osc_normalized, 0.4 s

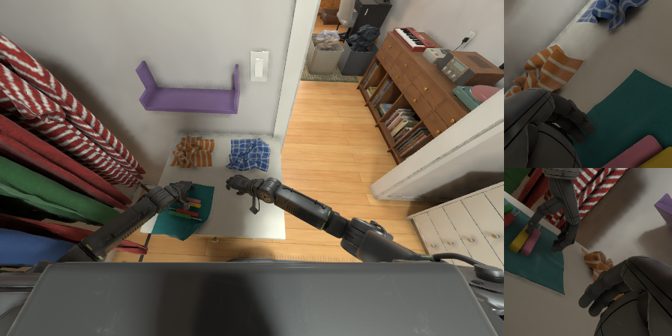R 433 88 887, 16 30 -94, 44 83 34, 30, tips 13 18 105, 18 61 105, 3 61 105, -11 61 103, -23 62 91. L 429 287 847, 0 0 -100, -99 17 0, 45, tips 12 -10 105, 18 -68 105, 3 -68 106, -10 -68 102, -23 -70 92. Base. Head 0 57. Camera 129 18 1547, 54 -1 -84, 0 -100 1

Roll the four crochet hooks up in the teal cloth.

[0.000, 0.000, 0.000, 0.000, 0.000, 0.000, 0.24, 0.000, 0.000, 0.000, 0.000, 0.000, 0.000, 0.000, 0.000, 0.000, 0.000, 0.000, 0.000, 0.000, 0.000, 0.000, -0.040, 0.006, 0.051, 0.000, -0.005, -0.012, 0.17, 0.001, -0.040, -0.007, 0.000, 0.034, 0.000, 0.000, 0.021, -0.006, 0.000, 0.007, 0.000, 0.000, 0.007, 0.000, 0.000, 0.000, 0.000, 0.000, 0.000]
